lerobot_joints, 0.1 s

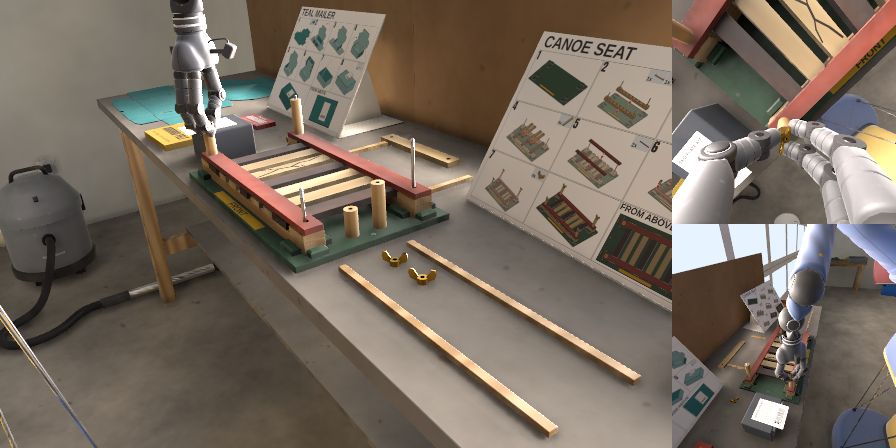R joints 126 0 -118 113 -51 24 -19, 581 170 937, -1 0 -100, -76 -64 1, 3, tips 0 -15 176, 15 14 178, -15 7 177. Torso joints 594. Base. Camera 256 -958 1244, 42 80 -43, 86 -50 -8
{"j1.pos": 126.2, "j2.pos": 0.3, "j3.pos": -117.6, "j4.pos": 112.7, "j5.pos": -51.5, "j6.pos": 23.9, "j7.pos": -18.5, "grip.pos": 2, "thumb_x.pos": 0.0, "thumb_y.pos": -15.1, "thumb_z.pos": 176.0, "index_x.pos": 15.2, "index_y.pos": 14.3, "index_z.pos": 178.0, "middle_x.pos": -15.2, "middle_y.pos": 7.1, "middle_z.pos": 176.7, "t1.pos": 593.6, "forward.pos": 0.0, "left.pos": 0.0, "turn_left.pos": 0.0}

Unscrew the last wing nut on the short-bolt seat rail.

{"j1.pos": 128.8, "j2.pos": -0.9, "j3.pos": -120.3, "j4.pos": 113.0, "j5.pos": -47.5, "j6.pos": 25.1, "j7.pos": -43.4, "grip.pos": 0, "thumb_x.pos": 0.0, "thumb_y.pos": 2.6, "thumb_z.pos": 168.1, "index_x.pos": 15.2, "index_y.pos": -1.3, "index_z.pos": 172.1, "middle_x.pos": -15.2, "middle_y.pos": -2.4, "middle_z.pos": 172.7, "t1.pos": 593.0, "forward.pos": 0.0, "left.pos": 0.0, "turn_left.pos": 0.0}
